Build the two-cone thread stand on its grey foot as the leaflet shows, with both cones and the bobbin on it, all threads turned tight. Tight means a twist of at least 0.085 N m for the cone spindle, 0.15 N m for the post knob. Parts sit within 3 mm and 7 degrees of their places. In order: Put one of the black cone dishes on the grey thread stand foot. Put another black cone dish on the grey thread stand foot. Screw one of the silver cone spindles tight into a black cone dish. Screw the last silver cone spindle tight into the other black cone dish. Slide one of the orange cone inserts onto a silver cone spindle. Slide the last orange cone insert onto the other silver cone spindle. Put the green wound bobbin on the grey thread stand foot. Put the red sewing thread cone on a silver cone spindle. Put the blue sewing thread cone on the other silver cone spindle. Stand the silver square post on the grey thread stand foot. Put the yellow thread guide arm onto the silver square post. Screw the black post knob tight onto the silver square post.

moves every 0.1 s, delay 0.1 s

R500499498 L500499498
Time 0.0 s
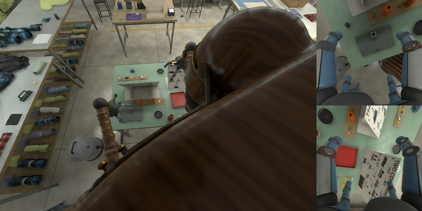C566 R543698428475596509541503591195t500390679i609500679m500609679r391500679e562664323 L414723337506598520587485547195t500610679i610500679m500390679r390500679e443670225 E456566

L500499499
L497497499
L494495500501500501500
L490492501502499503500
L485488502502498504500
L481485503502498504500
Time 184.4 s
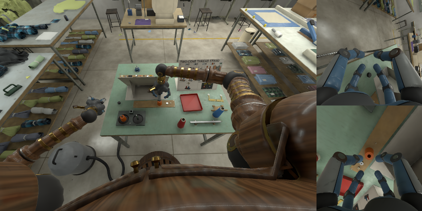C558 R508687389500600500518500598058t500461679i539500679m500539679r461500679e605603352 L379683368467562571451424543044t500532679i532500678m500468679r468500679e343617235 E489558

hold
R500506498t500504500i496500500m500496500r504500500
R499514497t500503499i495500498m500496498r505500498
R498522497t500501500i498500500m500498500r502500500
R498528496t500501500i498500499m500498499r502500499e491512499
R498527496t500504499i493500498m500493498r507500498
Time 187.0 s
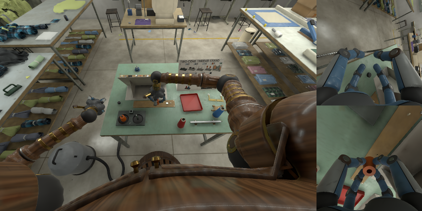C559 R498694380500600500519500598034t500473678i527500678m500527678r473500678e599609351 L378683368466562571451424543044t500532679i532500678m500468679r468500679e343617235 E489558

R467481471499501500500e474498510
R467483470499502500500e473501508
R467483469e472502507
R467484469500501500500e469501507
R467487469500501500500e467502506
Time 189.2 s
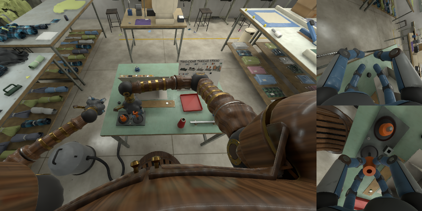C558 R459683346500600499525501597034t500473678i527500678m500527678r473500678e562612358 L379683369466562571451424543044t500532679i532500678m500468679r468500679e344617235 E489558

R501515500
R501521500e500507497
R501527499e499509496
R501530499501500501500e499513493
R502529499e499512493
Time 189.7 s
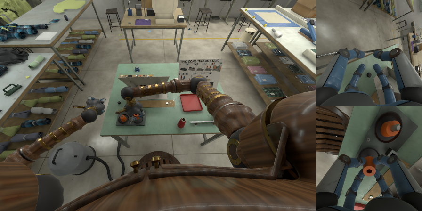C558 R459695346500600499525500597034t500473678i527500678m500527678r473500678e562616356 L379683368467562571451424543044t500532679i532500678m500468679r468500679e344617235 E489558

R502522499r513499494
R501514499
R501507500
R501503499
R501501499
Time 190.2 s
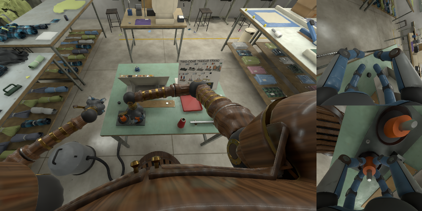C558 R459705346500600500525500597034t500473678i527500678m500527678r473500678e562621353 L379683369466562571451424543044t500532679i532500678m500468679r468500679e344617235 E489558

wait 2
R501500499500501500500t500504498i493500497m500494497r506500497
Rt500500501i499500500m500499500r501500500
Rt500499500i501500500m500501500r499500500
Rt500498500i502500500m500502500r499500500
R501495499t500498499i502500499r498500499
R501487499t500497500i503500500m500503500r497500500
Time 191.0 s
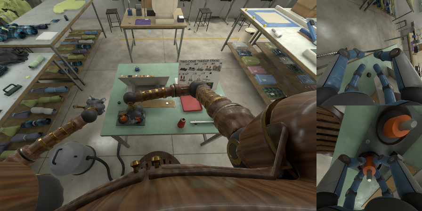C558 R459704346500600500526500597038t500471678i529500678m500529678r471500678e562621353 L379683369466562571451424543044t500532679i532500678m500468679r468500679e344617235 E489558

R501476499500499500500t500495500i505500500m500505500r494500500
R501470499t500495501i505500501m500505501r494500501e499485508 L501499499
R502471500m500504501e498485508
R501476499i502500501e498489506
R501483500t500499500
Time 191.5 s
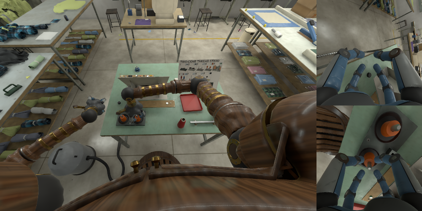C558 R459692346500600500525500597049t500466679i534500678m500534678r466500679e563616356 L379683369466562571451424543044t500532679i532500678m500468679r468500679e344617235 E489558

R501490500i501500500m500501500
R501495499
R501498499
hold
hold
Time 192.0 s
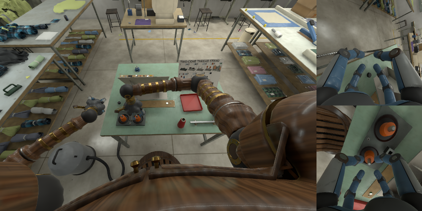C558 R459687346500600500525500597051t500465679i535500679m500535679r465500679e563614357 L379683369466562571451424543044t500532679i532500678m500468679r468500679e344617235 E489558

Rt500499500i501500501m500501500r498500500
Rt500489504i516500505m500511504r484500505
Rt500469506i550500506m500535507r450500506
Rt500445504i578500496m500558503r422500497
Rt500443498i585500480m500561497r415500481
Rt500459494i558500479m500544493r442500479
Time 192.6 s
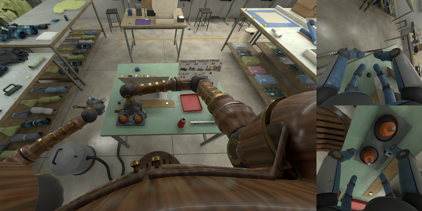C558 R459687346500600500525500597134t500423685i594500684m500577686r406500684e563614357 L379683369466562571451424543044t500532679i532500678m500468679r468500679e344617235 E489558

Rt500477494
Rt500489497i514500490r484500489
Rt500494499i511500492r488500491
Ri509500493r491500493
Rt500508500m500497500
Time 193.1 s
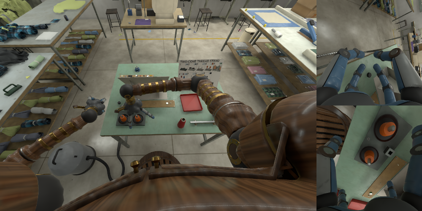C558 R459687346500600500525500597195t500388679i643500660m500609679r356500660e563614357 L379683369466562571451424543044t500532679i532500678m500468679r468500679e344617235 E489558

R503499500501499501500t500514500i501500499m500492500
R506499502502498502500m500488500
R511499505504496503500t500509500m500489500
R516500508506494505500t500506500m500489500
R520500512507493506500t500505500m500489500
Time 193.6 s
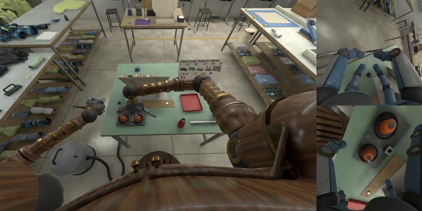C558 R462687348496600505520496598172t500404679i643500660m500596679r354500658e567614357 L379683369467562571451424543044t500532679i532500678m500468679r468500679e344617235 E489558

R523500514508491505500t500505500m500489500e533493499
R525501514509491504500t500506500m500489500e534490499
R525501514509491504500t500507500m500489500e534491497
R525501514509491503500t500508500m500489500e533491496
R525501514508491502500t500508500m500489500e530490496
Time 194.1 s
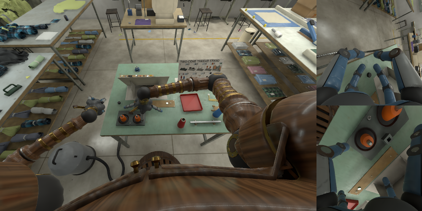C558 R475688357484597520503480598144t500415679i644500660m500578679r354500658e589609355 L379683369467562571451424543044t500532679i532500678m500468679r468500679e344617235 E489558

R524501515508491501500t500508500m500488500e527489496
R524501515507492500500t500508500m500488500e525488496
R524502514506492499500t500508500m500488500e522486497
R524502514505492497500t500508500m500488500
R524502515504492496500t500509500m500488500
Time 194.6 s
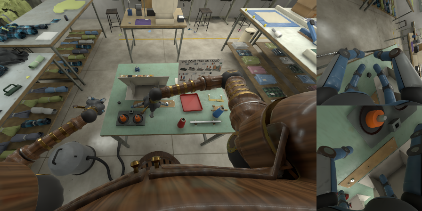C558 R488689366481594530486468594114t500427679i644500660m500561679r354500658e603601353 L378683369467562571451424543044t500532679i532500678m500468679r468500679e343617235 E489558

R524502515503492496500t500511500m500488500
R524502516501492495500t500512500m500487499e513480501
R524502516500492494500t500512500m500487494e509478503
R524501516499492494500t500512500m500488490e508477503
R524502515497492494500t500513500m500489487e506478503
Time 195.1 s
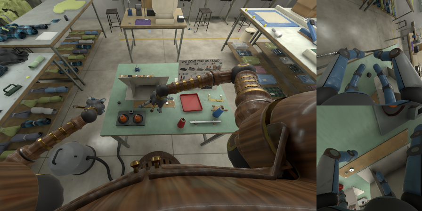C558 R501691375486595529468468589077t500445679i644500660m500541674r354500658e610591353 L378683369466562571451424543044t500532679i532500678m500468679r468500679e343617235 E489558

R523503515496492494500t500513495m500489489e503478504
R523503516495492494500t500513490m500489493e502479504
R522502515494492494500t500511487m500491497e500481504
R521501514494492494500t500511488m500496499e499482504
R519501513494492495500t500511493m500497500e497485504
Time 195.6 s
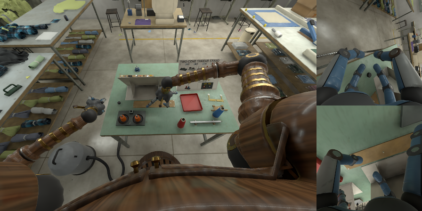C558 R513693383492598519452480585045t500463668i644500660m500528663r354500658e612581355 L378683368466562571451424543044t500532679i532500678m500468679r468500679e343617235 E489558

R518502512493493496500e496488504
R516502511493494496500t500505499
R514502510494495497500t500495503m500498499
R511503507495495497500t500495501i500499500m500494497r502500502
R510504505495496498500t500498500i502500498m500501500r500500499
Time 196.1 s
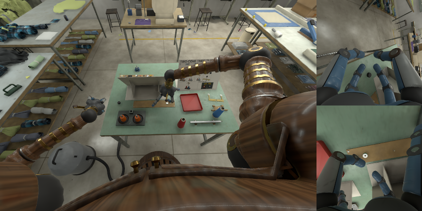C559 R522694389498600505440495579036t500468665i643500660m500524662r355500658e611575356 L378683368466562571451424543044t500532679i532500678m500468679r468500679e343617235 E489558

R508503504496497499500t500504498m500501501
R507503503497498499500t500507497i502500498m500499499r499500499
R504504501t500503499i503500497m500501500r496500497
R502504499500499499500t500501499m500499499r496500496
R501503499t500501501i505500496m500502501
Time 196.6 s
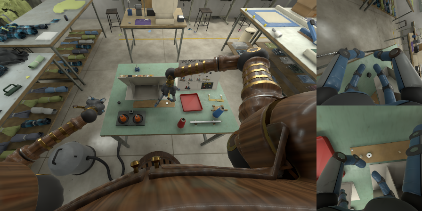C559 R525697391500600500436500577031t500473662i642500661m500524662r356500659e610576356 L378683368466562571451424543044t500532679i532500678m500468679r468500679e343617235 E489558

R500501499500500500500r498500498
R501500499
Ri501500499
hold
hold
hold
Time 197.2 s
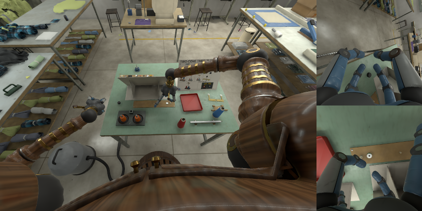C559 R525697391500600500436500577031t500474663i646500657m500525662r354500657e610576356 L378683368466562571451424543044t500532679i532500678m500468679r468500679e343617235 E489558

R500507497
R500516494e495509501
R500524493e493514501
R500528493e493519500
R500526495e494519499
R500520498e495515499
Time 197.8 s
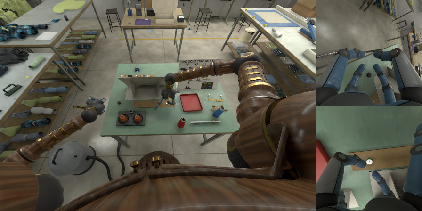C559 R525709388500600500436500577031t500474663i646500657m500525662r354500657e607584356 L378683368466562571451424543044t500532679i532500678m500468679r468500679e343617235 E489558

R501514499e495511500
R500508499
R500503499
R501500499
hold
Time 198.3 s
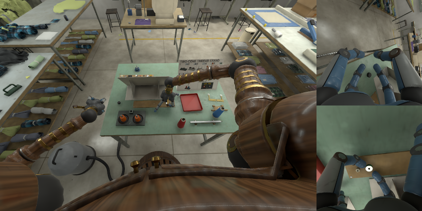C559 R524715388500600500436500577031t500474663i646500657m500525662r354500657e606587356 L378683368466562571451424543044t500532679i532500678m500468679r468500679e343617235 E489558

hold
hold
R501501499
R501502499
R500502499
R500502499
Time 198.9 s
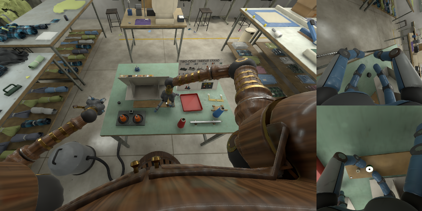C559 R525715388500600500436500577031t500474663i646500657m500525662r354500657e606588356 L378683368466562571451424543044t500532679i532500678m500468679r468500679e343617235 E489558

R501503499
R501499499
Rt500499501
hold
hold
